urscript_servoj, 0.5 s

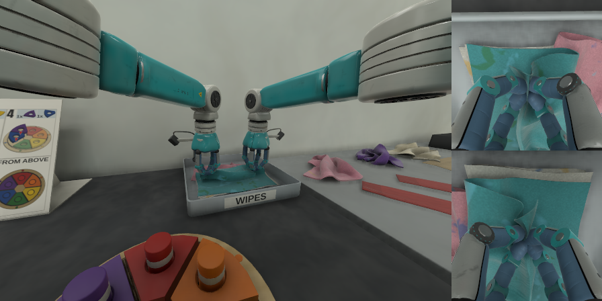R joints 86 15 -75 27 88 -80 -120, 639 -134 48, 6 1 -100, -85 53 -4, 4, tips 0 -12 121, 5 0 120, 0 6 121, -6 0 120. L joints 92 -1 -86 16 -83 79 92, 607 24 52, 7 1 -100, 53 85 5, 4, tips 0 10 120, 7 0 119, 0 -8 120, -9 0 121. Torso joints 400. Base. Camera 171 -6 240, 96 -6 -27, -7 -100 0
servoj([1.5031, 0.2649, -1.3160, 0.4666, 1.5406, -1.3906, -2.0966]) # right
rq_move(246) # right
set_thumb([0.000, -0.012, 0.121]) # right
set_index([0.005, 0.000, 0.120]) # right
set_middle([0.000, 0.006, 0.121]) # right
set_ring([-0.006, 0.000, 0.120]) # right
servoj([1.6119, -0.0090, -1.4947, 0.2807, -1.4451, 1.3738, 1.6036]) # left
rq_move(247) # left
set_thumb([0.000, 0.010, 0.120]) # left
set_index([0.007, 0.000, 0.119]) # left
set_middle([0.000, -0.008, 0.120]) # left
set_ring([-0.009, 0.000, 0.121]) # left
set_torso([0.400])
set_base([0.000, 0.000, 0.0000])

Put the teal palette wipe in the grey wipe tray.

servoj([1.5486, 0.1055, -1.2991, 0.1284, 1.5631, -1.4375, -2.2728]) # right
rq_move(255) # right
set_thumb([0.000, 0.000, 0.114]) # right
set_index([-0.010, 0.000, 0.109]) # right
set_middle([0.000, -0.013, 0.108]) # right
set_ring([0.011, 0.000, 0.108]) # right
servoj([1.6155, -0.0480, -1.4886, 0.1923, -1.4269, 1.3958, 1.5509]) # left
rq_move(255) # left
set_thumb([0.000, 0.000, 0.114]) # left
set_index([-0.008, 0.000, 0.109]) # left
set_middle([0.000, 0.009, 0.109]) # left
set_ring([0.009, 0.000, 0.109]) # left
set_torso([0.399])
set_base([0.000, 0.000, -0.0005])
